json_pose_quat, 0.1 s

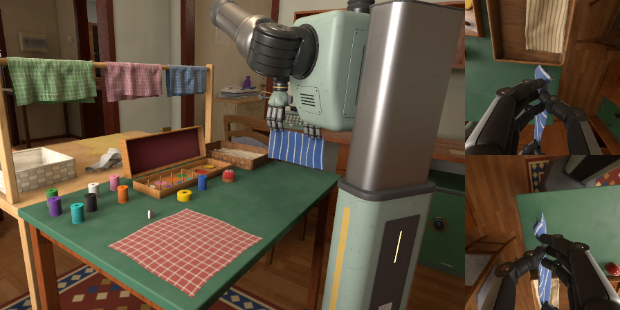R 325 -122 158, -1 0 -100, -53 85 1, 0, tips 0 -5 142, 23 4 144, 0 12 147, -23 4 144. L 462 -40 164, 0 0 -100, 53 -85 0, 0, tips 0 4 144, 23 -5 145, 0 -12 148, -23 -1 145. Base. Camera -609 633 389, 88 -39 -27, -40 -92 4
{"right": {"position": [0.325, -0.122, 0.158], "rotation": [0.004, 0.273, -0.962, -0.002], "gripper": 0.000, "thumb": [0.000, -0.005, 0.142], "index": [0.023, 0.004, 0.144], "middle": [0.000, 0.012, 0.147], "ring": [-0.023, 0.004, 0.144]}, "left": {"position": [0.462, -0.040, 0.164], "rotation": [0.001, 0.961, 0.276, -0.002], "gripper": 0.000, "thumb": [0.000, 0.004, 0.144], "index": [0.023, -0.005, 0.145], "middle": [0.000, -0.012, 0.148], "ring": [-0.023, -0.001, 0.145]}, "base": [0.000, 0.000, 0.000]}

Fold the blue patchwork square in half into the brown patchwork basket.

{"right": {"position": [0.345, -0.134, 0.175], "rotation": [0.001, 0.278, -0.961, 0.005], "thumb": [0.000, 0.001, 0.140], "index": [0.023, 0.005, 0.144], "middle": [0.000, 0.004, 0.144]}, "left": {"position": [0.482, -0.052, 0.181], "rotation": [0.009, 0.961, 0.276, 0.001], "thumb": [0.000, -0.004, 0.140], "index": [0.023, -0.006, 0.145], "middle": [0.000, -0.001, 0.144], "ring": [-0.023, 0.000, 0.144]}}
